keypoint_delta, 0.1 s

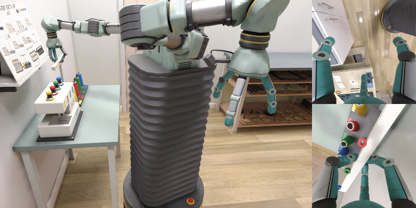R -632 439 1423, 6 100 0, -99 6 -9, 15, tips 0 -24 145, 9 8 142, -9 8 143. L 216 254 489, 0 100 0, -46 0 89, 142, tips 0 82 147, 71 -41 147, -71 -41 147. Base. Camera 698, 2 46 89, 100 -3 0

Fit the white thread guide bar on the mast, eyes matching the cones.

R500512500486501500516499502t500528484i498482494m503481493 L499499501500501499500501499 B500500500
